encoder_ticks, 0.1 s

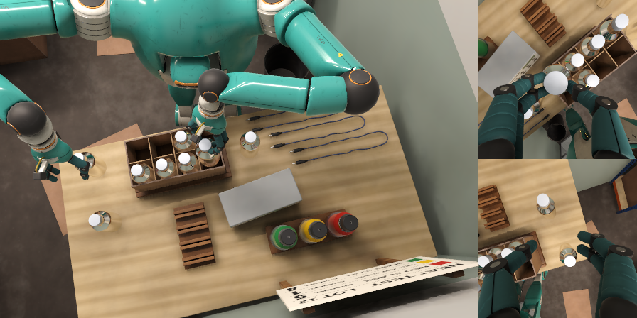R joints 115 99 -90 127 -87 74 -35, 436 -321 275, 35 -2 -94, -5 -100 0, 62, tips 0 -40 145, 12 39 146, -12 39 146. L joints 116 57 -75 134 -89 78 -17, 355 39 266, 29 -16 -94, -52 -85 -2, 25, tips 0 20 146, 12 -24 147, -12 -19 146. Torso joints 462. Base. Camera 613 122 1238, -21 1 -98, 2 100 0
3362,3177,1024,3488,1059,2891,1654,62,0,-40,145,12,39,146,-12,39,146,3369,2692,1195,3570,1039,2933,1859,25,0,20,146,12,-24,147,-12,-19,146,462,0,0,2048

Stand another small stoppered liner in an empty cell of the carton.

3359,3175,1022,3487,1058,2888,1654,62,0,-41,145,12,39,147,-12,39,146,3329,2674,1156,3590,963,2911,1891,10,0,9,141,12,-14,144,-12,-10,144,463,0,0,2048
